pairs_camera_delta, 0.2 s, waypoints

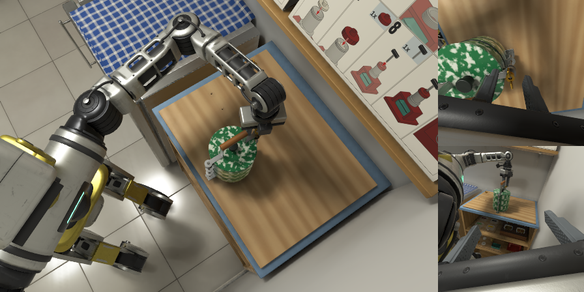R -359 397 650, 72 -60 35, 68 48 -56, 110. L 109 -45 928, 0 32 95, 99 -14 4, 42. Base. Camera 1055, 0 -32 -95

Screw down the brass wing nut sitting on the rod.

R: position x=+0 y=+0 z=+0 rotation rx=+0.0 ry=+0.1 rz=+0.0 | L: position x=+0 y=+0 z=+0 rotation rx=+0.0 ry=-0.1 rz=-0.5 | base forward=+0 left=+0 turn_left=+0.0
